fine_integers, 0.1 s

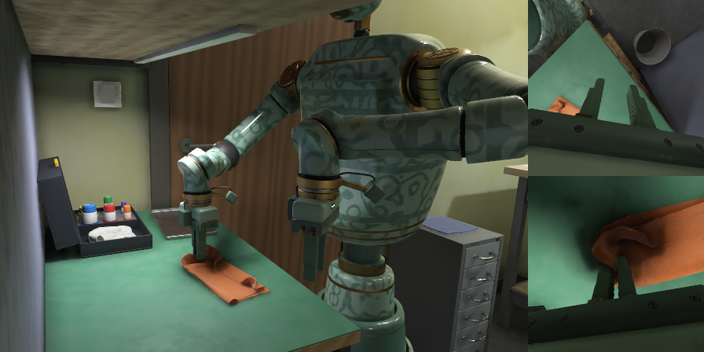R 422 -117 24, 0 5 -100, -11 99 5, 7. L 377 271 133, 0 -1 -100, 80 60 0, 34. Base. Camera 764 760 404, -50 -84 -19, -86 50 3
42221,-11701,2415,-1656,31362,755,736,37723,27124,13282,14091,28046,-67,3366,0,0,0

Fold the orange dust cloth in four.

42129,-11404,4357,-1681,31376,773,624,37708,27114,13289,14090,28045,-65,3366,-1,-2,-2
